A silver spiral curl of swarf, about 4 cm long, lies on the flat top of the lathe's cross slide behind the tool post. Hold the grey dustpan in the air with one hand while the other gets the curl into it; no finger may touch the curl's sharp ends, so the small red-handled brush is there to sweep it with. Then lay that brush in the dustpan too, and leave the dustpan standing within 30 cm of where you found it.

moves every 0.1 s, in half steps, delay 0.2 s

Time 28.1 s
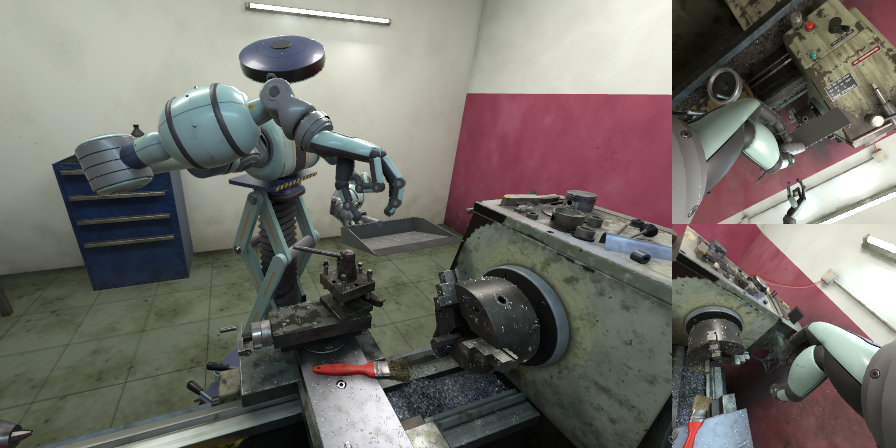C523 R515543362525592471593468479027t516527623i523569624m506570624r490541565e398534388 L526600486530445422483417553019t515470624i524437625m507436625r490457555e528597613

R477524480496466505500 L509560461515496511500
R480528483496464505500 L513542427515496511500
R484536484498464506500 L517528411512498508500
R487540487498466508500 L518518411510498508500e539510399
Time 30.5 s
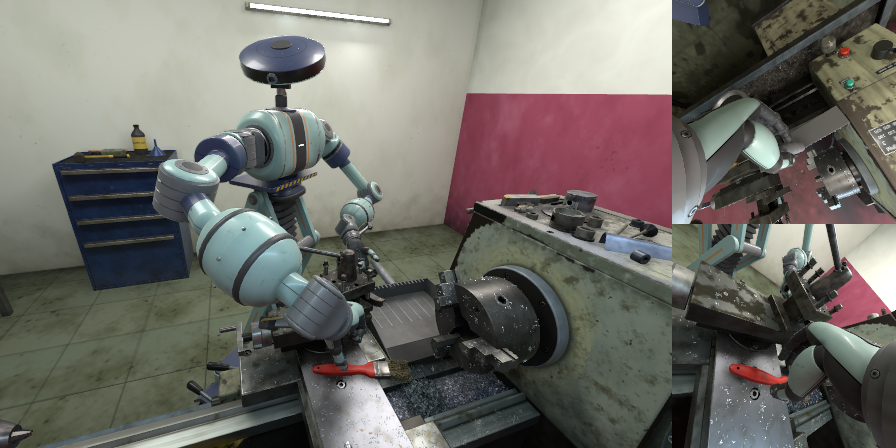C523 R510614362520598503521492597040t515519624i523575625m506575625r490540566e434543383 L535622457539473412498404528019t515470624i524437625m507435625r490457555e537602581

hold
hold
R495498503
Lt506465484i497515495
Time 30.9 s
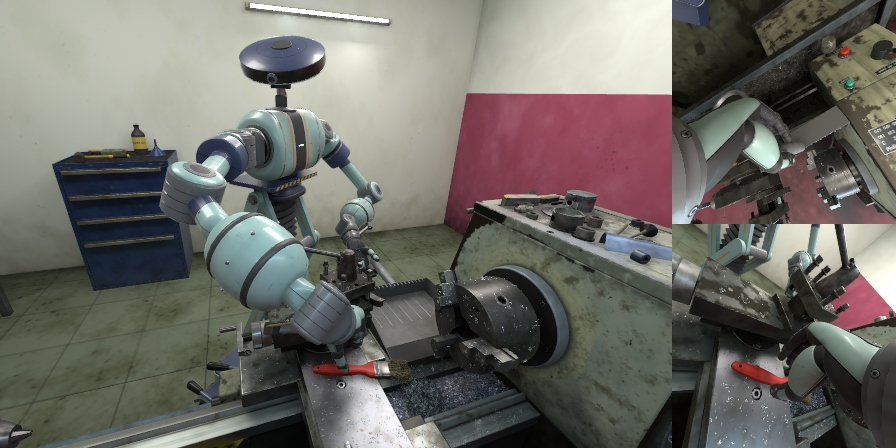C523 R509615362520598504520492598040t515519624i523575625m506575625r490540566e434543383 L534622457539473412498404528019t515470624i524437625m507435625r490457555e537602581

R495498503 L500494500
R495498503
hold
hold
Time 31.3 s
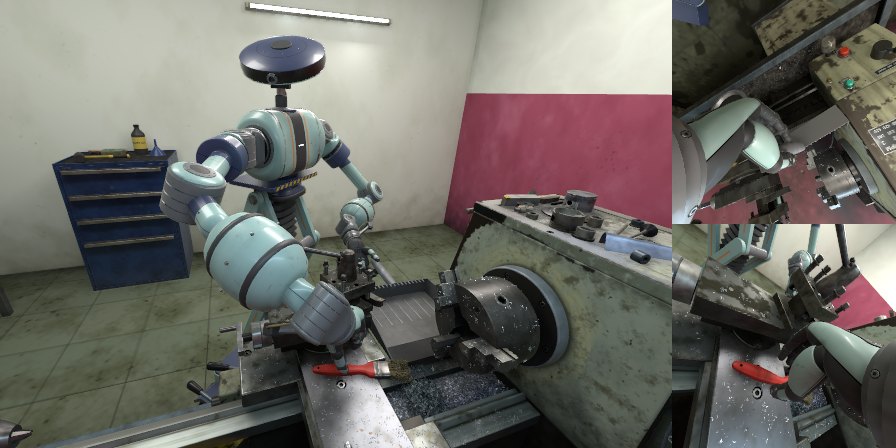C523 R509615362520598503520493598040t515519624i523575625m506575625r490540566e434543383 L535622457539473412498404528019t516470624i523437625m507436625r490457555e538602581

R496510505
R496524505498500499500
R495526503
R495522503
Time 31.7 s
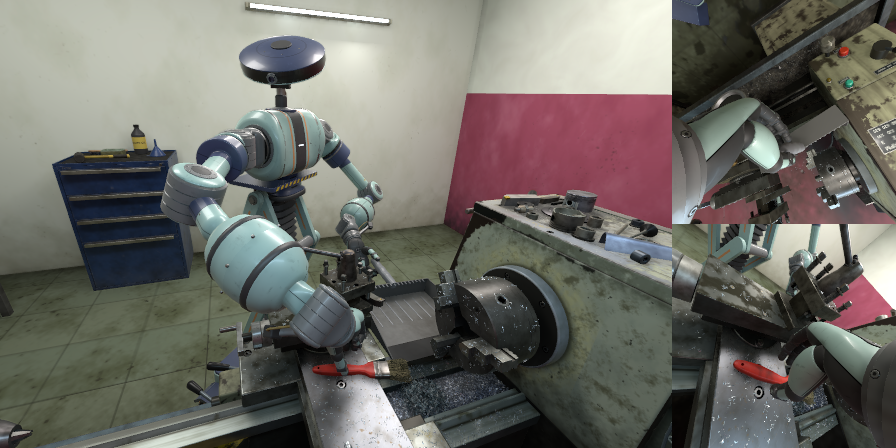C523 R509618362520598503520493598040t515519624i523575625m506575625r490540566e435544383 L535622457539473412498404528019t516470624i523437625m507436625r490457555e538602581

R494520504
R496516505
R496508505
hold
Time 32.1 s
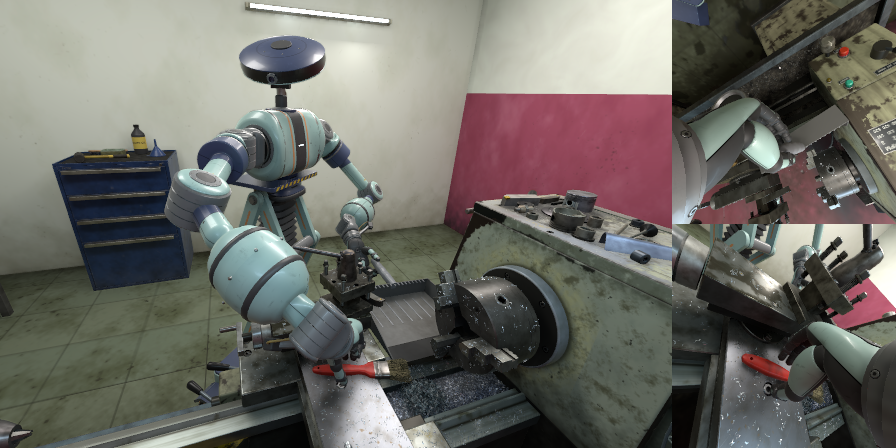C523 R509623362520598503520493598040t516519624i523575625m506575625r490540566e436546383 L535622457539473412498404528019t516470624i523437625m507436625r490457555e538602581

hold
R497504503
hold
Rt499500500 Lt505465483i498515495
R497502503
R497500503t499502500i500498500m500498500
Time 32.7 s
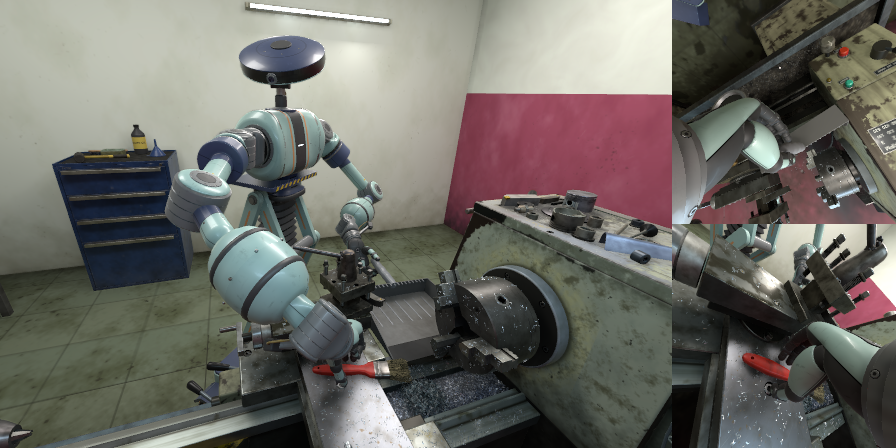C523 R509623362520598502520494598040t515519624i523575625m506575625r490540566e436546383 L535622457539473412498404528019t516470624i523437625m507436625r490457555e538602581

Rt500504500i500495500m500495500
Rm500495500
Rt500504500i500495500m500495500
Ri500495500m500495500
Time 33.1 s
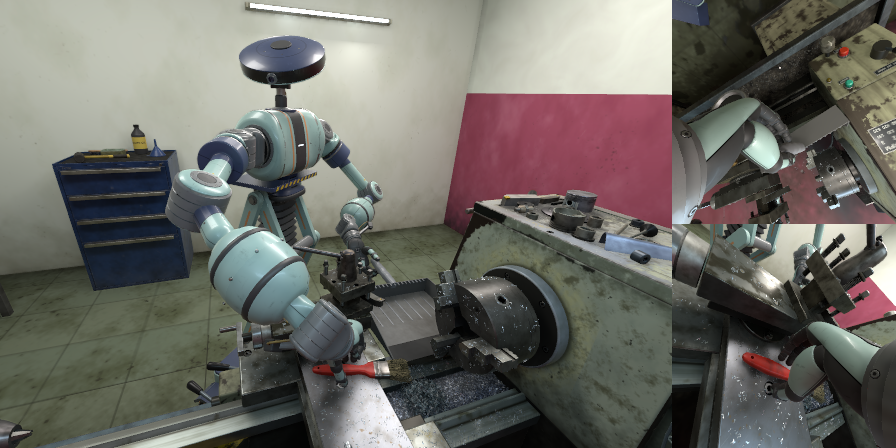C523 R510623362520598502520494598035t515521624i523571625m506572625r490540566e436546383 L535622457539473412498404528019t516470624i523437625m507435625r490457555e538602581

Rt500504500i500495500m500495500
Ri500495500m500495500
Rt501504500i500495500m500495500
Rt501505500i500495500m500495500
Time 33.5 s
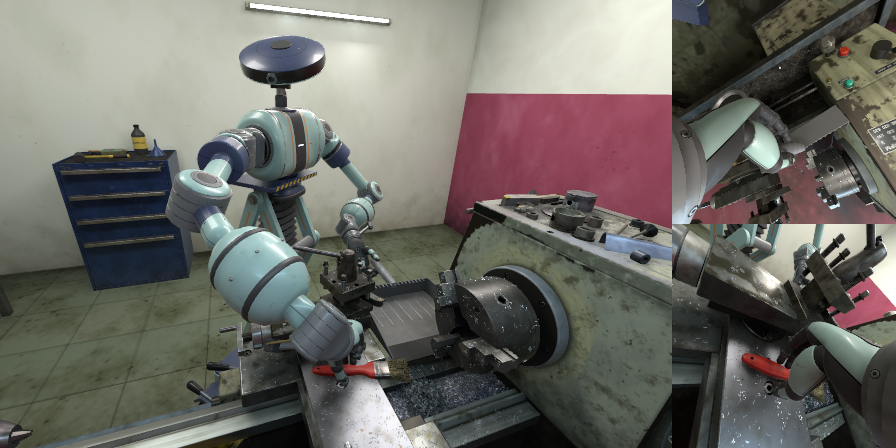C523 R510623362520598502520493598027t514523624i523565625m506565625r490540566e436547383 L535622457539473412498404528019t516470624i523437625m507435625r490457555e538602581

Ri500495500m500495500
Rt501505500i500494500m500497500
Rt501500500i500494500m500500499
Ri500494500
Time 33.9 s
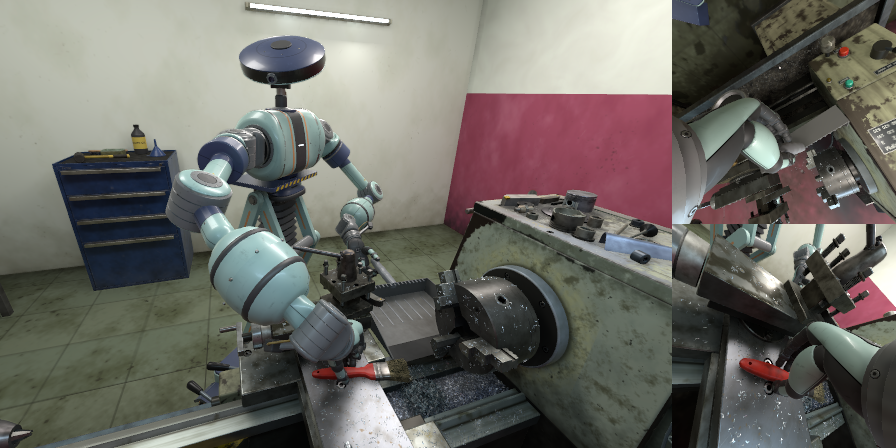C523 R510623362520598502520493598019t514526625i523559626m506560626r490540566e436547383 L535622457539473412498404528019t516470624i523437625m507435625r490457555e538602581

Rt501507499i500498499m500496499 Lt504464483
Rt501516496i499495497m500493498r500500497
Rt502523493i498492496m499490496
R494500504t503523493i498491496r500500497
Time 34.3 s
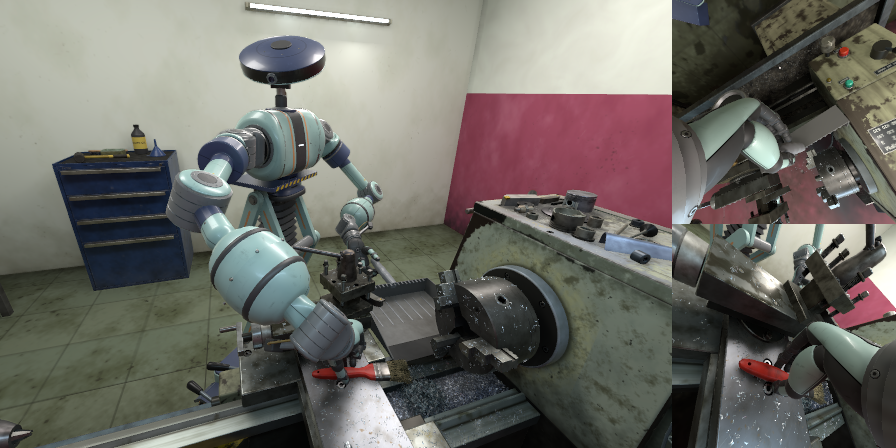C523 R510623362520598503520493598017t515525625i524556626m506559625r490540566e437547383 L535622457539473412498404528019t515470624i523437625m507435625r490457555e538602581

Ri498490496m499490496r500500497
hold
Rr500500497
Rr500501497 Lt505465483i498514495
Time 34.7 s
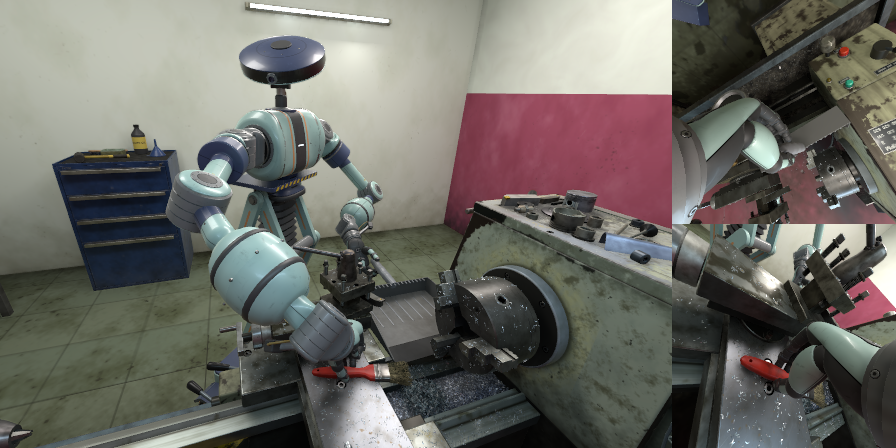C523 R510623362520598503520493598014t515528624i524556625m506558625r490540562e437547383 L535622457539473412498404528019t515470624i523437625m507435625r490457555e538602581

R495496503
R496484501r500501497 L499498496
R497468497 L501498490496502499500
R498456493502502501500 L504496482494504498500t506464482i498515495m498517493
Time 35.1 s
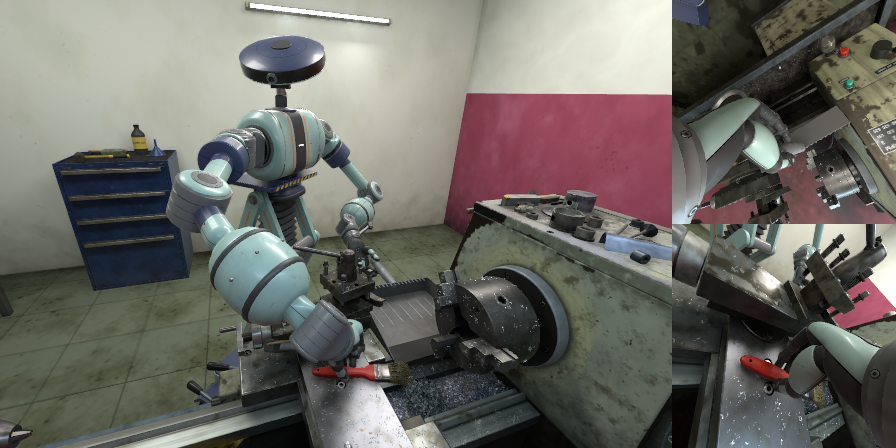C523 R510623362520598503520493598014t515528624i524556625m506558625r490541558e436546383 L535622457539473412498404528019t515470624i523437625m507435625r490457555e538602581

R499452491504508501500t501521494r500501499 L506498477
R499458489510516501500i497488495 L506498470495504496500
R497468489516524503500e542526505 L507498466495506496500
R497478489520528504500e546532509 L509500465t505463482i498516495
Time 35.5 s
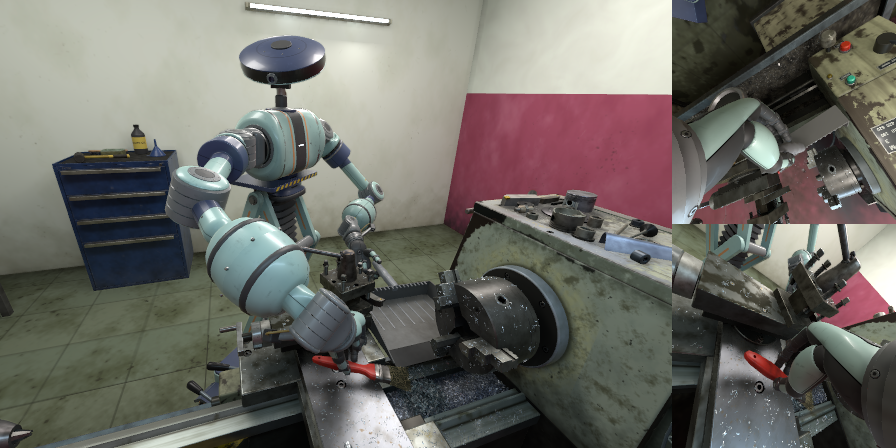C523 R510614359520598504524491597012t514529624i524557626m506556625r490542556e436544383 L536622453537472411498404529019t515470624i523437625m506435625r490457555e539601577

R496482488520530504500e544530508 L507500465496504499500
R499482489518530504500e543526510 L507496465494504498500
R497484491518530504500e539526511 L509496465
R496482492518530504500e537524508 L509494467
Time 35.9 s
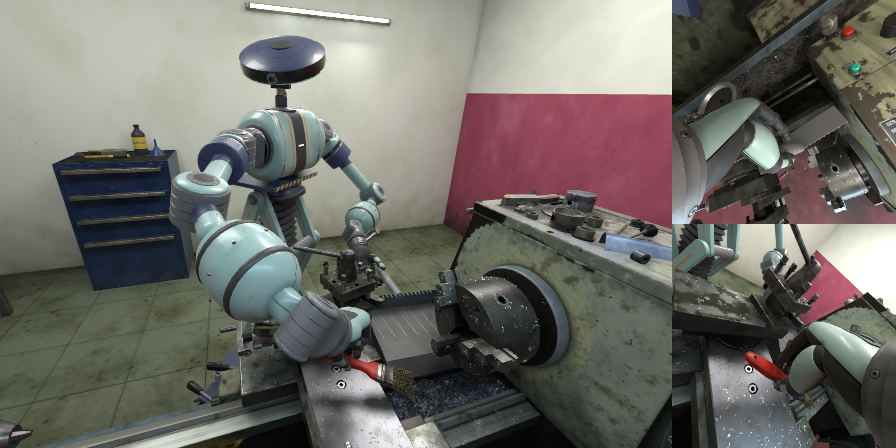C523 R511609356518597514544479587012t514530624i523557625m506556625r490543556e437548383 L539623444534471410498405530019t515470624i523436625m506435625r490457555e540600570

R494484492520530504500e539524509 L507496466
R495482490520530504500e539520509 L507496465t505465483i498515495
R497482491518530504500e534518507 L507496465
R496484492518530504500t504519494r500501500e530518506 L509496465
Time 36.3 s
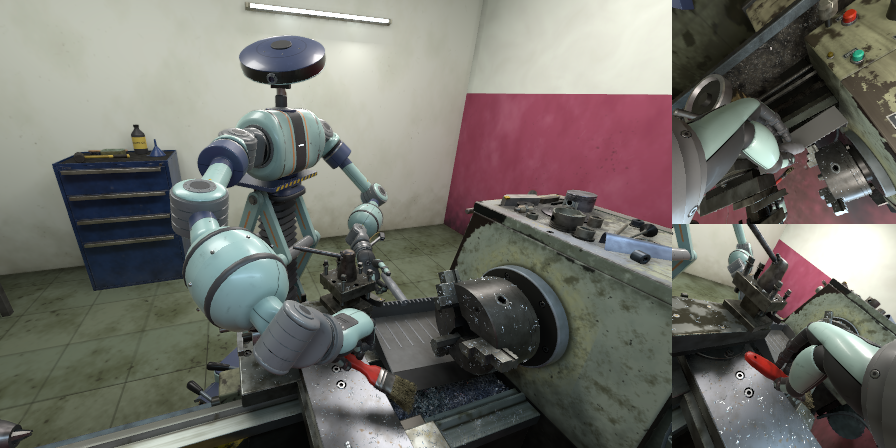C523 R511606353519595524564469571012t514530624i523557625m506556625r490543556e436551384 L541622436533471410498405531019t515470624i523436625m506435625r490457555e540599563

R496482492518530502500e528518505 L509494465
R496482492518530502500e523518506 L507494466
R494484492518530504500e520518504 L507496466
R495484490518530504500e520516504 L507496466496500501500
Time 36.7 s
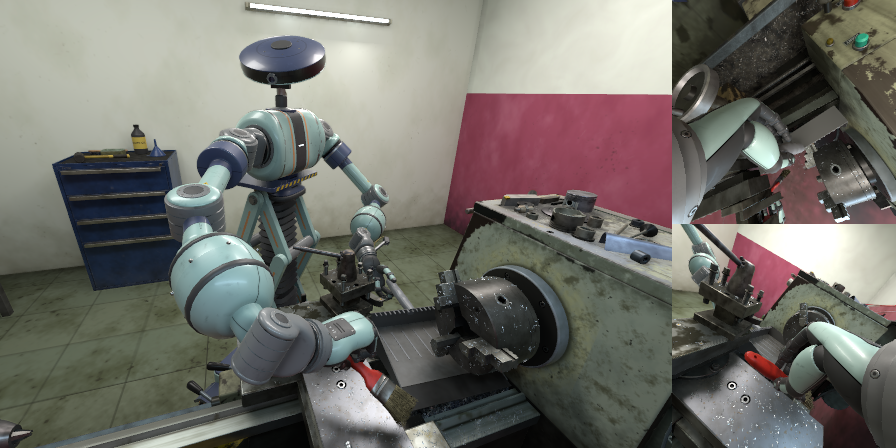C523 R512602350523592533579463549012t514530624i523557625m506556625r490543556e433553384 L544622428533471410498405531019t515470624i523436625m506435625r490457555e540598555

R497484491518530504500e518514504 L507494466
R497484491518530504500 L505494472
R497484491518530502500 L501494479497500497500
R497484491518530502500 L494494485497500495500
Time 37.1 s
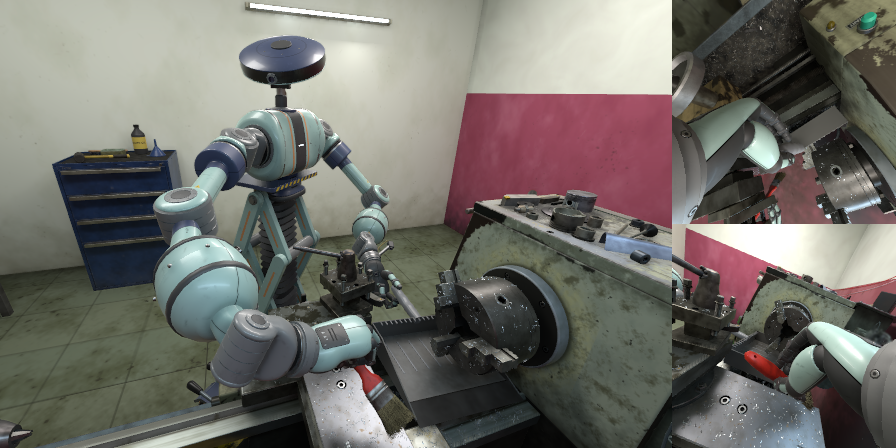C523 R512599346527588540589461524012t514530624i523557625m506556625r490543556e427555384 L546622420533471410499405531019t515470624i523436625m506435625r490457555e539597548

R495486490518530504500e507514504 L489494490497500495500
R495488490518530504500e507518504 L485494495497500495500
R496492488518530504500e510516503 L482494496497500495500
R498492487518530502500 L484492497497500495500
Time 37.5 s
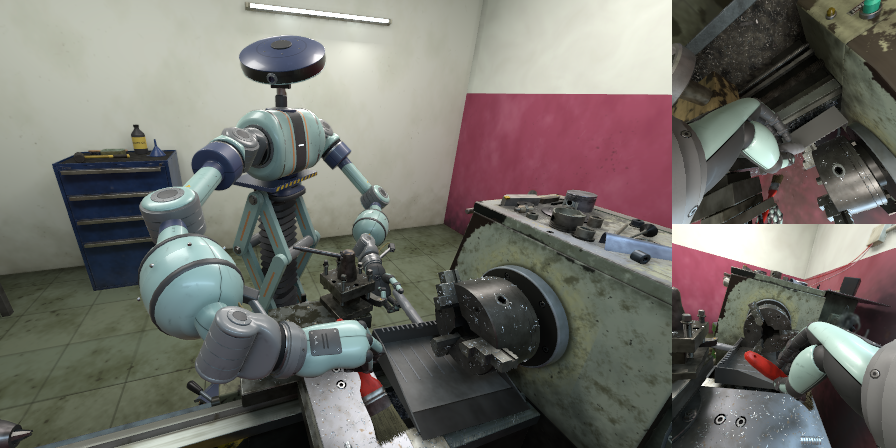C523 R513596343534583545593463498012t514530624i523557625m506556625r490543556e421556384 L545622417533471410497405530019t515470624i523436625m506435625r490457555e538596545

R497494489518530502500 L488492498497500495500
R496494486516530503500 L492494498
R496494486518530504500
R496494488518530502500 Lt504464482
